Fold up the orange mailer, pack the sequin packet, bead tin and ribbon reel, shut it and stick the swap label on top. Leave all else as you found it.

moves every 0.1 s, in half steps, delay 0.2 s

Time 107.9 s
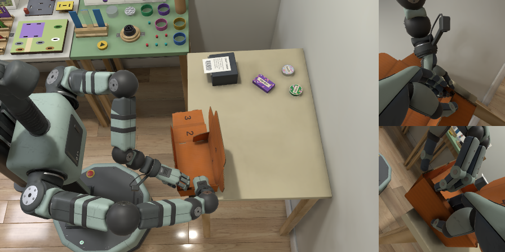C563 R492834353500600500478500598004t514533603i521550605m504550605r489548602e443748306 L476823354533594491409534525034t513484604i518438605m503437605r490437602e436738409

Rt502527485i499482492m500495498
Rt504529483i501480491m500494498r501495498
L498498502
hold
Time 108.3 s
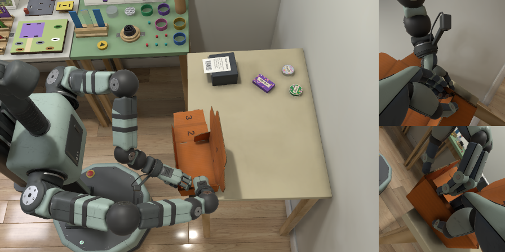C563 R492834353500600500478500597003t512534603i514550605m504550604r489549602e443748306 L476823354533594491409534525035t513485604i518438605m503437605r490437602e436739409

Rt503526486i500481492m500495498
Rt502519491i500485494m500498499r501496499 L496496502
hold
Rt500524488i494483492m500497499 Lt499498500
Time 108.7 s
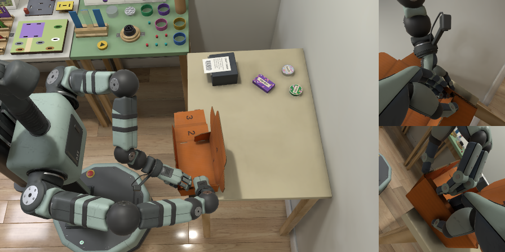C563 R492834353500600501478500598004t515534603i521550605m504550605r490548602e443748306 L476823354533594491409534525035t513485605i518438605m503437605r490437602e436738409

Rt500522489i498483493r500496498
Rt500520491i498484494m500497499
R498502502t499515493i497487494m500499499 L500504502t499498500
R498506502t499512495i497489495r501497499 L498514502t499497500
R498508502i500489496 L498524502
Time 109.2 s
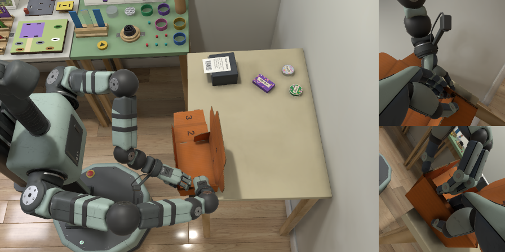C563 R492834353500600501478500598004t513534603i517550605m503550605r489549601e443748306 L476823354533594491409534525035t513485605i518438605m503437605r490437602e436739409

Ri500490496m501500500 L498528502e514530502
L498530502t499498499e516534504
L498528502e510522504
Rt501511496i500491497r500497499 Lm500502502
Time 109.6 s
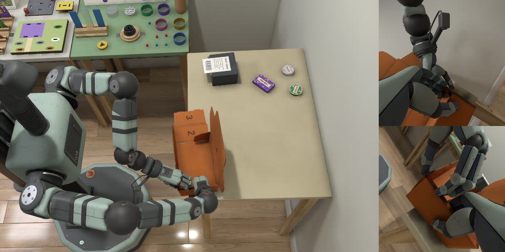C563 R492834353501600500478500598005t513533603i517551605m504551605r490549602e443749307 L476825354535593490410537524034t513484605i518438605m503436603r490437602e437742409

Rt501510496m499500500 Lt500498500m500499503r500501500
Rt501509497 Lt501494499i500503500m500500502r500503500
Ri500491497 Lt501494499
Lr500503500
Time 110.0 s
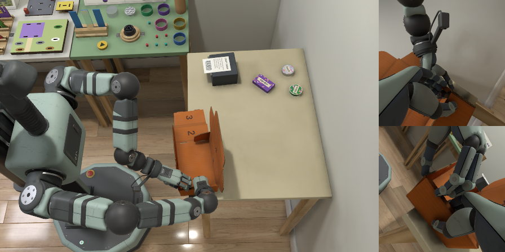C563 R492834353501600500478500598005t513533603i517551605m504551605r490549602e443749307 L476825354536593490411538524033t512481604i518437605m503435604r490438602e437742409

Rm500497499
Ri500492498 Lt500496500
Rt500505499i500496499m500499500r500499499 L498510502t500498500i500502500m500501501
Rt500501500i500500499m500501500r500501500 L494482502t500501500i500501500m500501500r500499500
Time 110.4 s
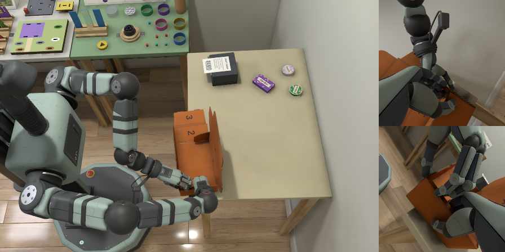C563 R492835353501600500478500598005t513533603i517550605m503550604r490549602e443749307 L476825354536593490411538524031t513479604i518437605m503434604r490441602e437742409

Rt500499500i500501500m500502500 L490454506i500499500m500500499
R498500500i500501500m500502500 L484432516t500502500m500499500r500498500
Rt500499499i500501500m500502500r500501500 L479440540496492506500t500505500m500497500r500495500
Rt500499500i500501500m500502500r500502500 L481462572486478514500t500506500i500498500m500498501r500494500
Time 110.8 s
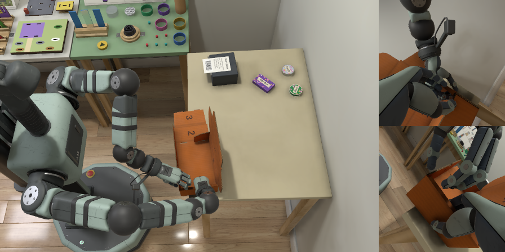C563 R493835353500600500478500598008t513531604i517552605m503552604r490550602e443749307 L475818355533594491409535525032t513480604i518437605m503435603r490440602e435736412

R498496504t500494500i500505500m500505500r500505500 L484478594480468520500t500506501m500499501
R500496504t500489501i500509500m500509501r500510500 L488486604476464522500m500501501r500498500
R498492502t500486501i500511500m500511501r500513500 L488486602476462520500e489472580
R498484500t500485501i500511500m500512501r500513500 L488484602478462520500e480470584
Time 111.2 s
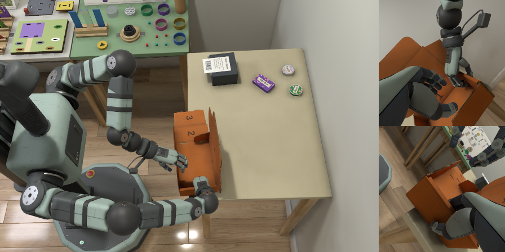C563 R492835353500600500478500598022t513524604i517559605m503559605r490557602e443749307 L471812374523596483403523498040t513486604i518435605m503433605r490434602e434729427

R496472500t500486500i500511500m500512500r500512500 L486484602478462522500
R496460502t500487500i500511500m500512500r500512500 L486488602478464522500
R498446502t500487500i500511500m500512500r500512500 L488490606474472518500e475522640
R498430502t500489500i500510500m500510500r500511500 L484494604468486509500e461552673
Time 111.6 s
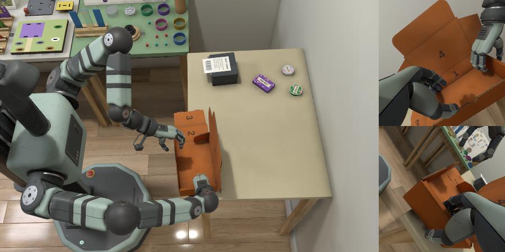C563 R492830353500600500478500598049t513509604i517571605m503572606r490570602e442746306 L469809392516595474404509473040t513487605i518435605m503434605r490434602e430724446

R496432512498502500500m500506500 L480500598466500501500
R493460534498508496500t500496500m500502500r500503500 L478504584466510495500
R489488552498514492500 L481506572468514493500
R489502558498518490500 L483508568468514491500
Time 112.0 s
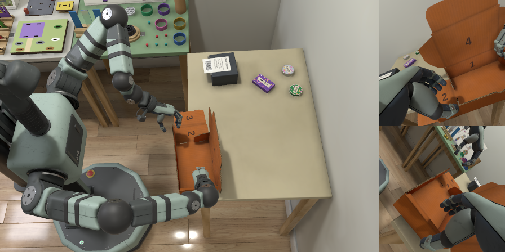C563 R492818356501600499480501598069t513499604i517580606m503581606r489581602e439738306 L465809410514587452405498470040t513487605i518435605m503434605r490434602e417738482

R489504562498520490500 L481510570466516491500
R489506566498522490500 L479512574464518489500
R489512564498522488500e505496528 L479516570462518489500
R493540546498516492500 L481542548458516491500
